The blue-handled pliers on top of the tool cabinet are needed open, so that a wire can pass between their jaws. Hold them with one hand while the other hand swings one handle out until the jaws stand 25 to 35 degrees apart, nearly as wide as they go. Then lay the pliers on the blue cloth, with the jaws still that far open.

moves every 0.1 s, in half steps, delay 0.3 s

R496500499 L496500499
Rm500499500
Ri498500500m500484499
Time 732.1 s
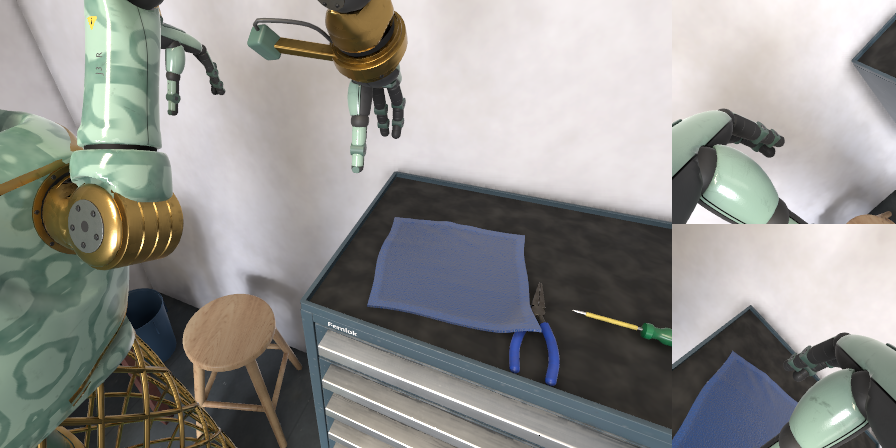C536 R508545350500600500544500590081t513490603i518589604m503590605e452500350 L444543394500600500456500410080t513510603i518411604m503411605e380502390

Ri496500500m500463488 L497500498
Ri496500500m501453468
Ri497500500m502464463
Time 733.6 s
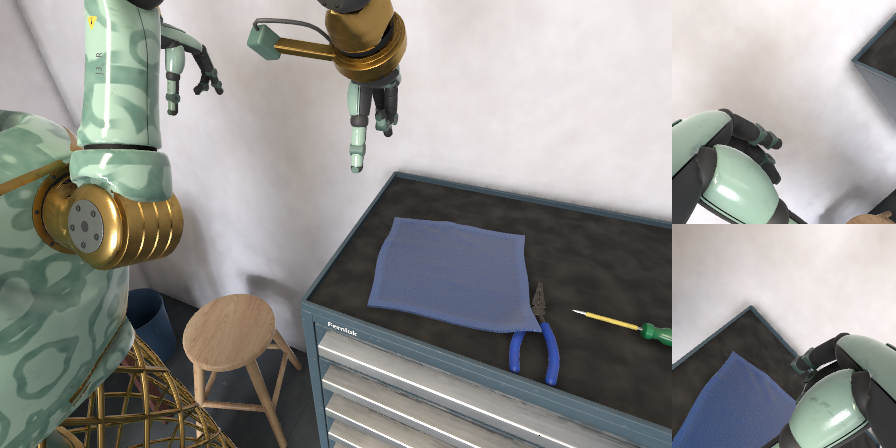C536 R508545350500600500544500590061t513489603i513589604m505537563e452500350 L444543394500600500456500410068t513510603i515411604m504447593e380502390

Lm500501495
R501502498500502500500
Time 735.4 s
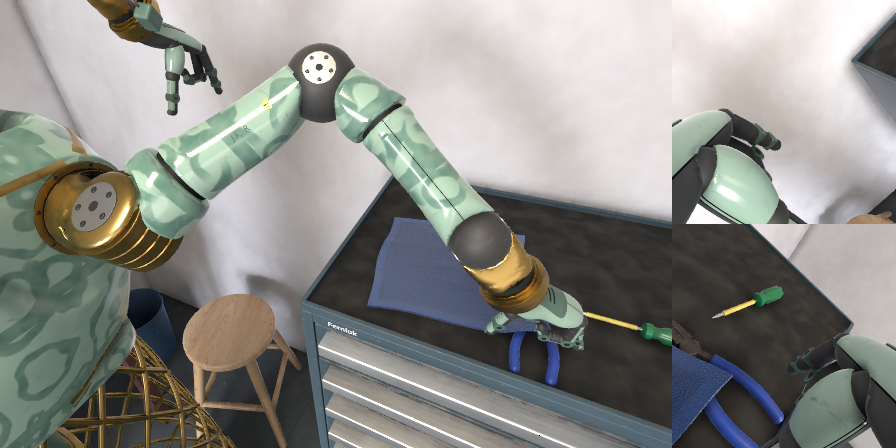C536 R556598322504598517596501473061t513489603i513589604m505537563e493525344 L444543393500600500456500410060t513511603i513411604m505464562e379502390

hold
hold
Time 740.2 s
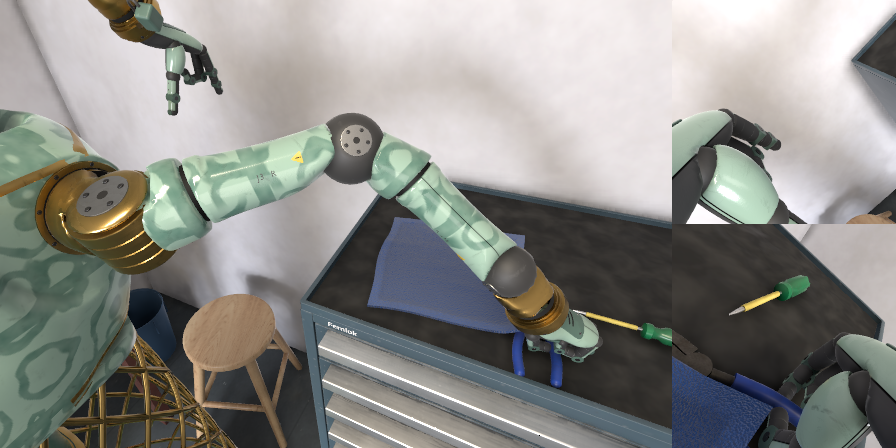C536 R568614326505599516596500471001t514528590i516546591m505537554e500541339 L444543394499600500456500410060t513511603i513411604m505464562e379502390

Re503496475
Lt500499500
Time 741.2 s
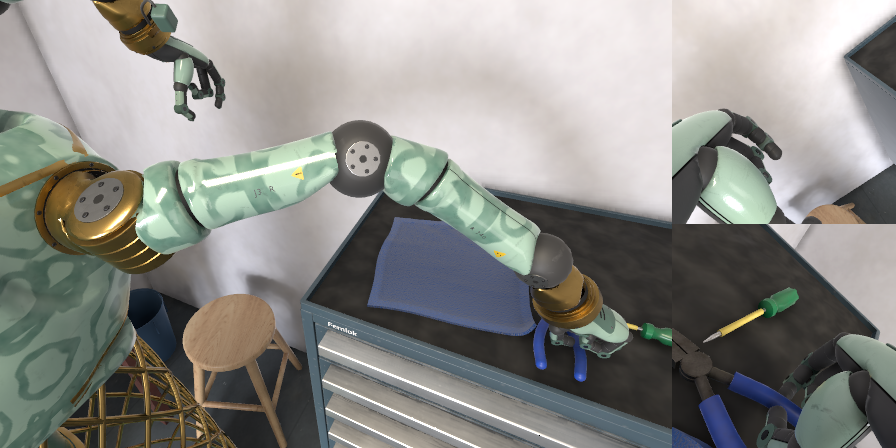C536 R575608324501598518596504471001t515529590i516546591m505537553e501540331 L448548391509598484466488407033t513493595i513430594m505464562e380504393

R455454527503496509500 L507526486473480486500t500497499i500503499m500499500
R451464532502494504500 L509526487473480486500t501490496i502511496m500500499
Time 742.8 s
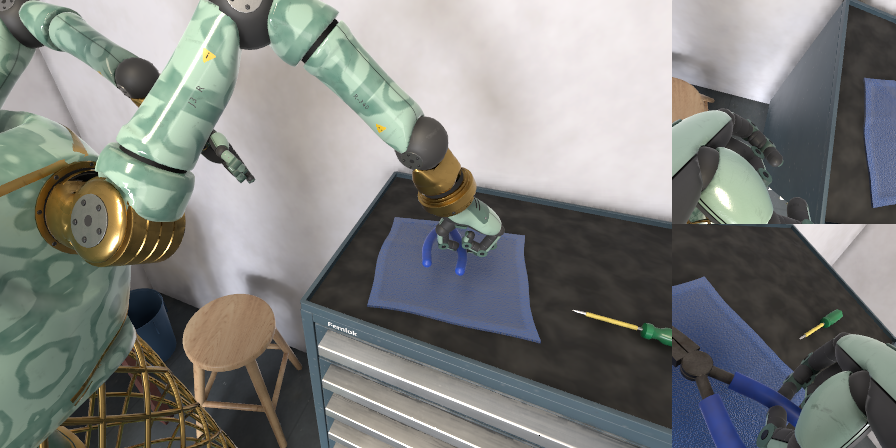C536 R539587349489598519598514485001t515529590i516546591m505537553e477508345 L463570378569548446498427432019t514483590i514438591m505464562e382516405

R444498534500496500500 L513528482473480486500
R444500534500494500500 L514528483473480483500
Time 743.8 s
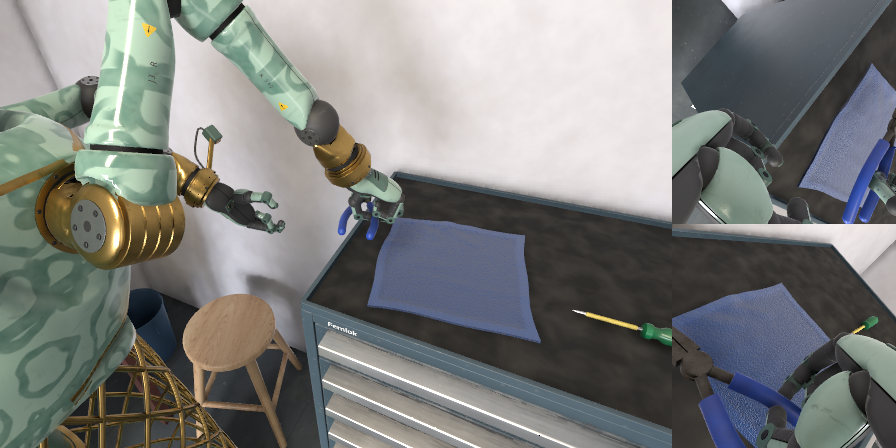C536 R510587370490598518599511494001t515528590i516546591m505537553e456502351 L475584370594497467489403477019t514483590i514438591m505464562e392547412

L526520487476482486500
L527516489477484487500
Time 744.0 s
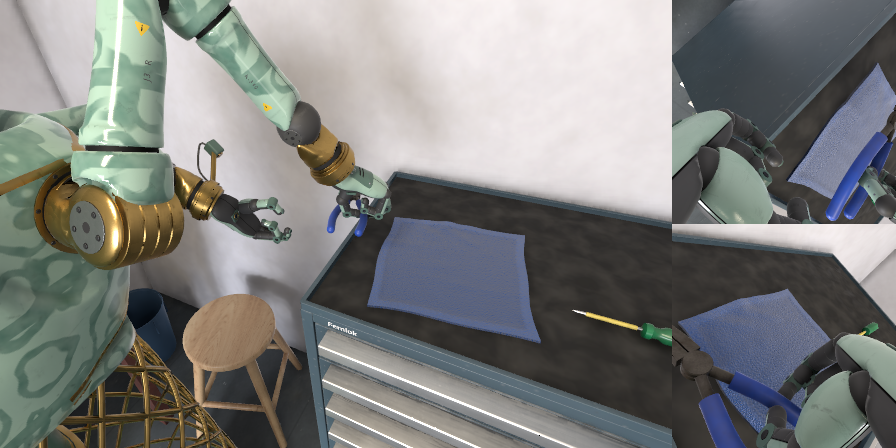C536 R506588373493598517600507497001t515528590i516546591m505537553e454501351 L478586369596489475485402487019t514483590i514438591m505464562e394556411

L517510493485490490500
L505504496493496495500
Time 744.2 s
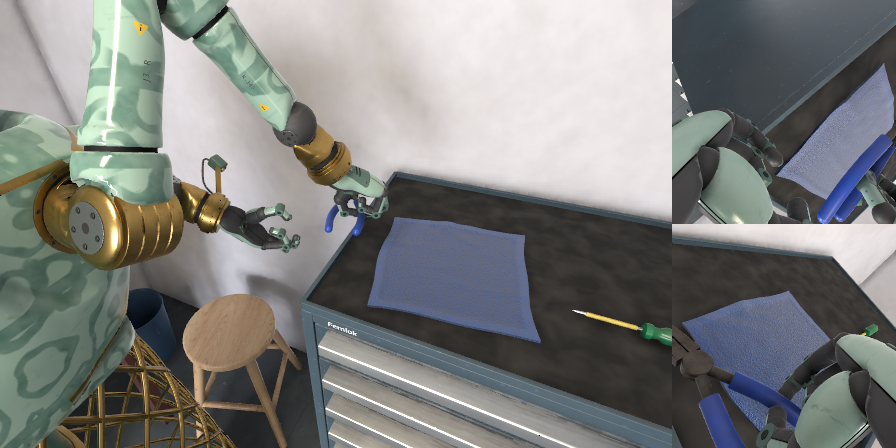C536 R506588373494598517600507497001t515528590i516546591m505537553e453501351 L481588368597481484480402495019t514483590i514438591m505464562e395565408

R494500498
hold
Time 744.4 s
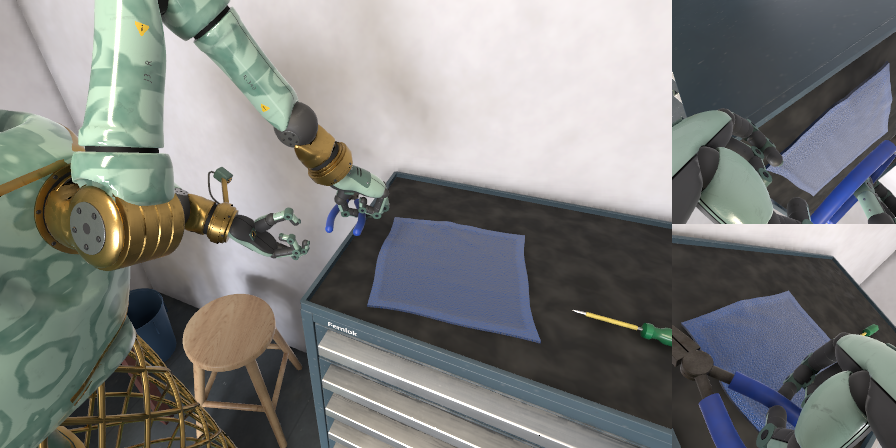C536 R506588373493598517600507497001t515528590i516546591m505537553e453501351 L484589367597476491476403501019t514483590i514438591m505464562e396571405

hold
hold
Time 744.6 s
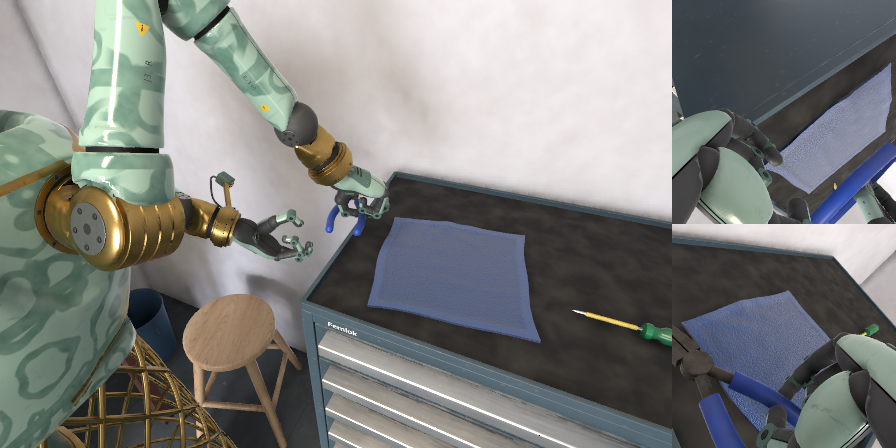C536 R506588373493598517600507497001t515528590i516546591m505537553e453501351 L485590367596474492474403503019t514483590i514438591m505464562e396574403

R499500497 L497500498
R501502498 L495498497
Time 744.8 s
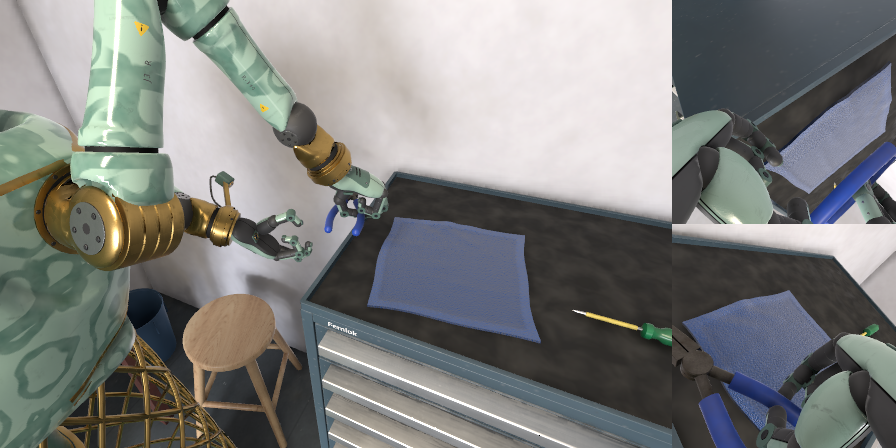C536 R506588373493598517600507497001t515528590i516546591m505537553e453501351 L485589367596474492474403503019t514483590i514438591m505464562e396574403

R501502498
hold
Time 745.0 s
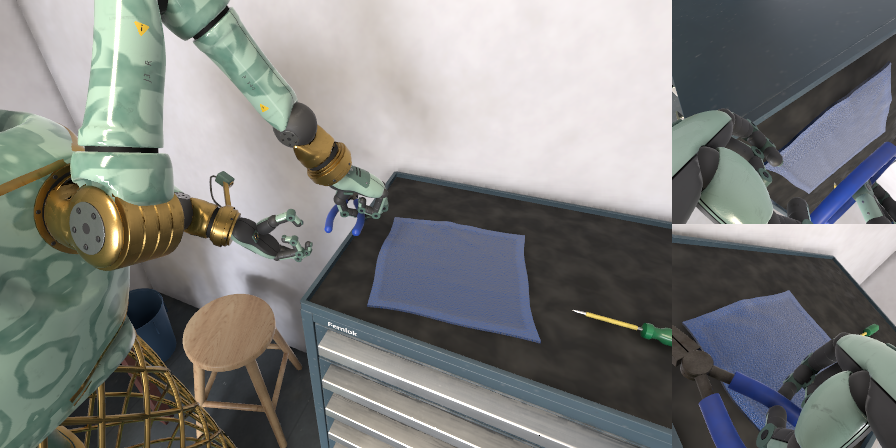C536 R506588373493598517600507497001t515528590i516546591m505537553e453501351 L485589367596474492475403503019t514483590i514438591m505464562e396574403

hold
hold
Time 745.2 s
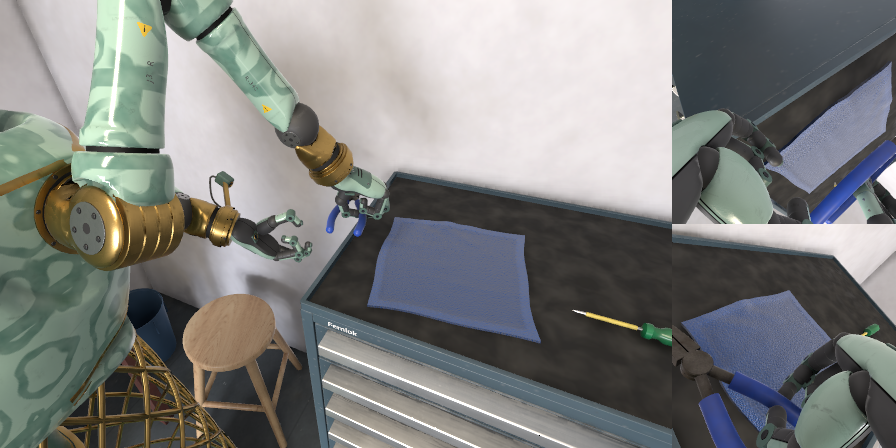C536 R507588373493598517600507497001t515528590i516546591m505537553e454501351 L484589366596474492475403503019t514483590i514438591m505464562e396574403

L514490497498500503500
L532482496494498505500
L539482493493498507500
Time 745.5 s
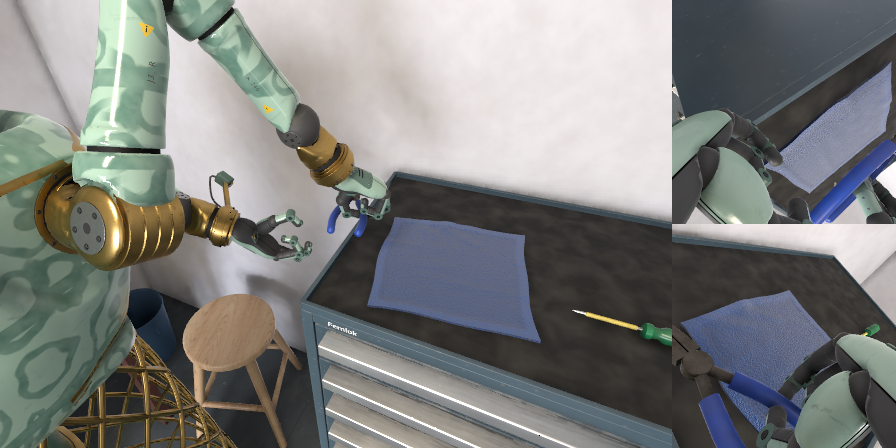C536 R507588373493598517600507497001t515528590i516546591m505537553e454501351 L484589367596474492475403503019t514483590i514438591m505464562e396573403

L536486493493498507500t500496500i500504500
L529488496t500495500i500505500
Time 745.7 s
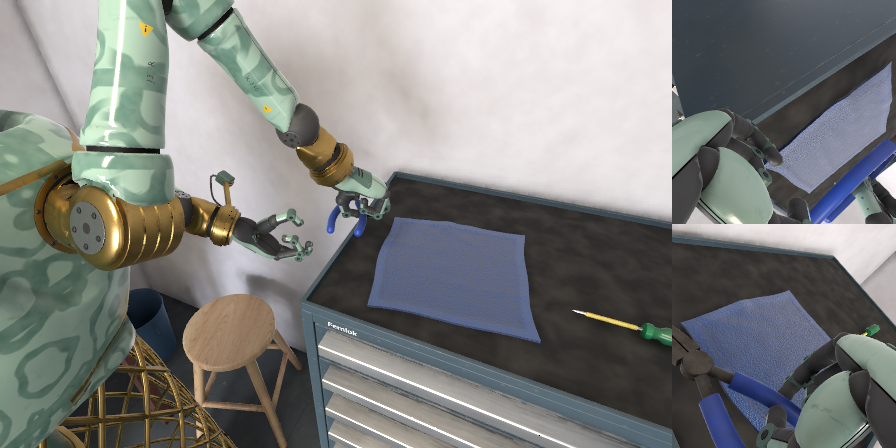C536 R507588373493598517600507497001t515528590i516546591m505537553e454501351 L485589367596475492475403503019t514483590i514438591m505464562e397572403

L518492498
L506496499i500505500
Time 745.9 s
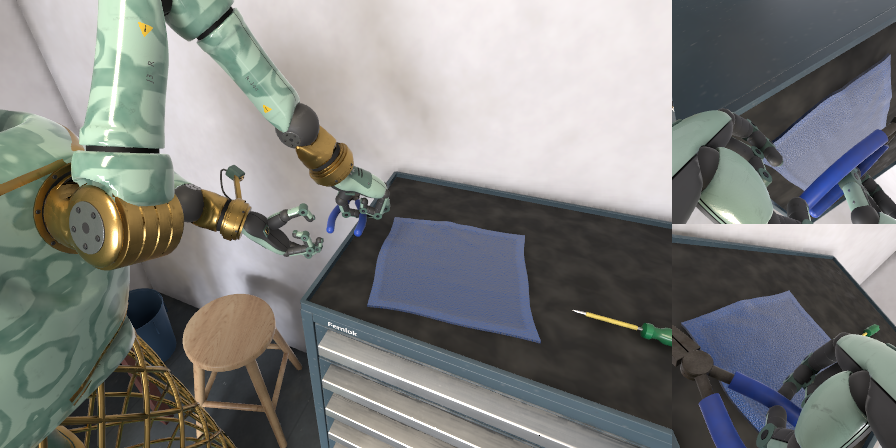C536 R507588373493598517600507497001t515528590i516546591m505537553e454501351 L489587366597477493477403505019t514483590i514438591m505464562e401569401

L498498499i501505500
Lt501498500i501505500
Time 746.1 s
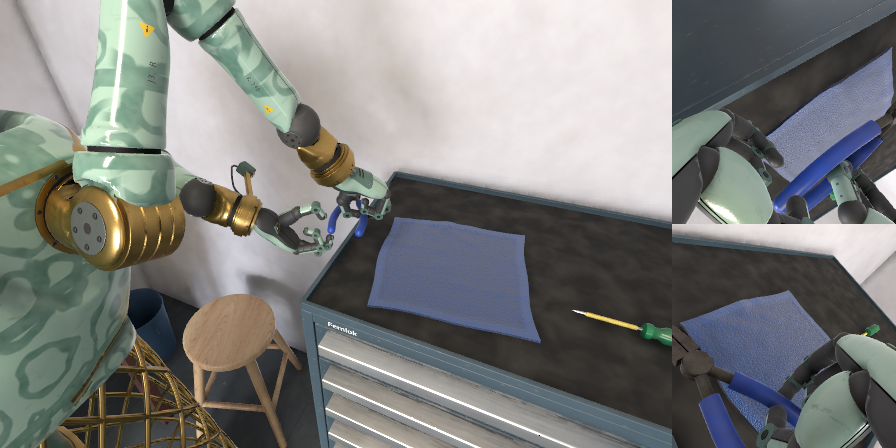C536 R507588373493598517600507497001t515528590i516546591m505537553e454501351 L495586366598479495480402508015t514481590i514441591m505464562e404567399

Lt501497500i501505500
Lt500497500i500505500
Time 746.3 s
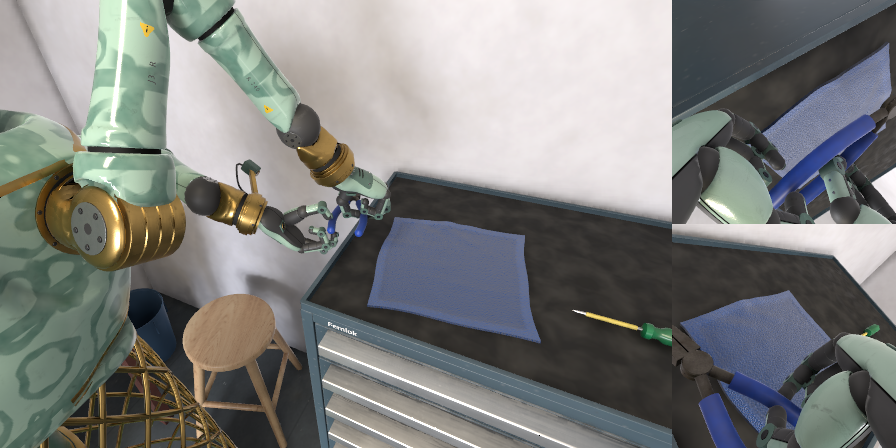C536 R507588373493598517600507497001t515528590i516546591m505537553e454501351 L496585366598479495480402507012t514478590i514443592m505464562e405567398

Lt500497500i500505500
Lt500497500i500505500
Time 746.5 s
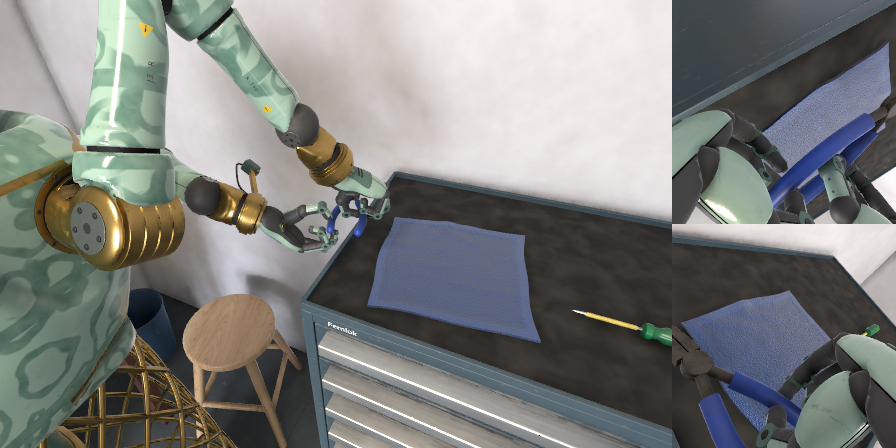C536 R507588373493598517600507497001t515528590i516546591m505537553e454501351 L496585366598479495480402508010t514478590i515446592m505464562e405567398

L496500499t500497500i501505500
Lt500500499i500502499
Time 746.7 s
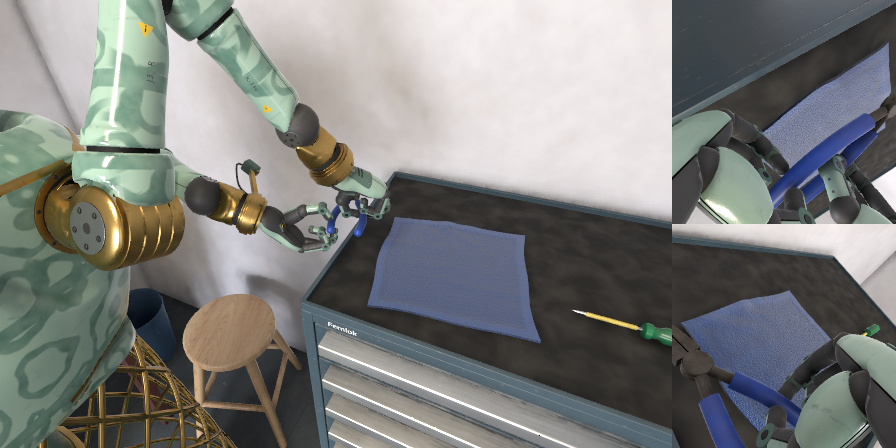C536 R507588373493598517600507497001t515528590i516546591m505537553e454501351 L496585366598479495480402507007t515476590i515449592m505464562e405567398

Lt500497498i501504497m500500499
Lt501493496i501507495m500500497
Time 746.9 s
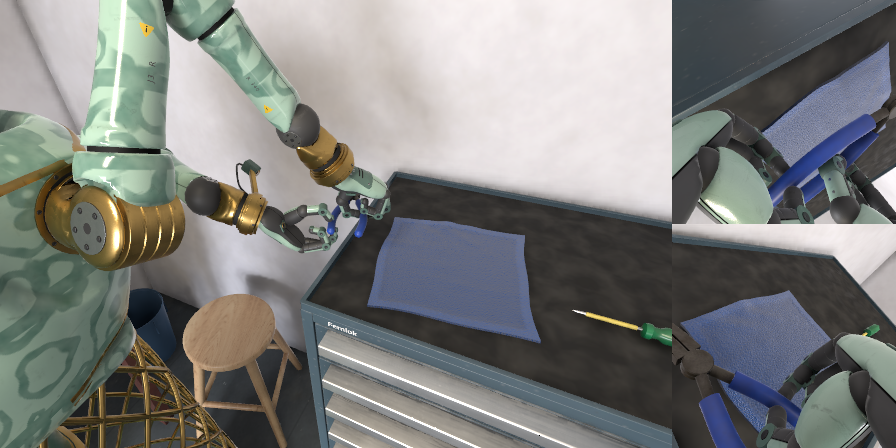C536 R507588373493598517600507497001t515528590i516546591m505537553e454501351 L496585366598479495480402507004t515474591i515451592m505464562e405567398

Lt501491496i502508495
Rt503520488i505480485m500500499 L493500500500504500500t501491497i502509496m500500497
